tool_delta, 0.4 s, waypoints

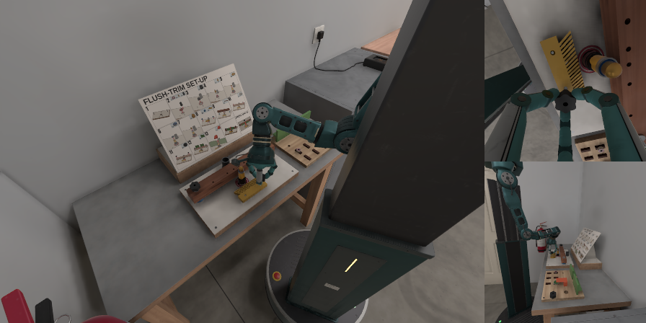R 39 638 523, 0 100 0, 16 0 99, 25, tips 0 -20 152, 18 10 151, -19 11 152. Base. Camera 709, -3 72 69, 100 5 0

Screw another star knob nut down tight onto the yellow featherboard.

R502500508500500500485t500511495i487493494m515492493 B500500500
